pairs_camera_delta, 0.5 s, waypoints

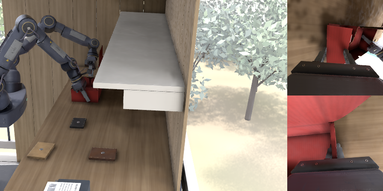R -315 19 2065, 42 84 34, 0 38 -93, 9. L -337 -118 2317, -4 96 -29, 4 -29 -96, 56. Base. Camera 836, 5 -92 -38

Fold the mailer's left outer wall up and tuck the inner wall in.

R: position x=+2 y=+8 z=+3 rotation rx=-0.2 ry=+1.3 rz=-1.7 grip=-2 | L: position x=+0 y=-10 z=-61 rotation rx=+6.2 ry=-1.1 rz=-8.1 grip=-5 | base forward=+0 left=+0 turn_left=+0.0
